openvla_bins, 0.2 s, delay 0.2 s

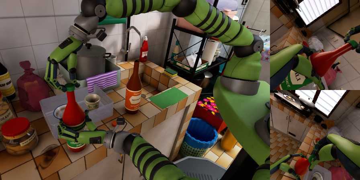R -215 -16 546, -8 83 55, -79 28 -54, 29, tips 14 16 147, 23 61 144, 6 60 144. L -230 106 641, -66 -47 59, 75 -30 59, 83, tips 15 10 145, 23 -88 144, 6 -89 144. Camera 607, 9 -83 -55

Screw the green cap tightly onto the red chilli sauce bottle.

128 127 128 122 184 164 27 128 128 128 128 128 128 128 128 128 128 128 128 128 128 128 146 128 128 128 128 128 128 128 128 128
